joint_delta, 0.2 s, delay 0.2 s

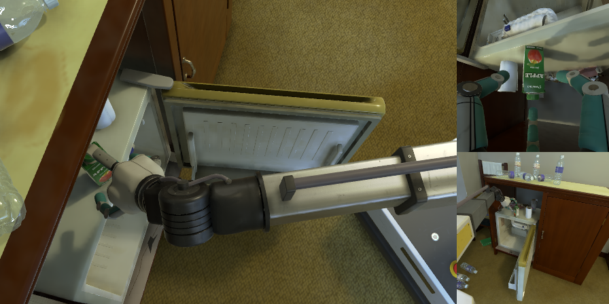R joints 22 174 174 -40 -58 -3, 851 -466 723, 28 -70 -65, 93 3 37, 88, tips 0 -52 147, 45 26 146, -45 26 146. Torso joints 404. Camera 821 -146 1522, -19 -29 -94, -86 51 2

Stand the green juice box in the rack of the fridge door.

R509508508503502496490t500505500i495497500m503497500
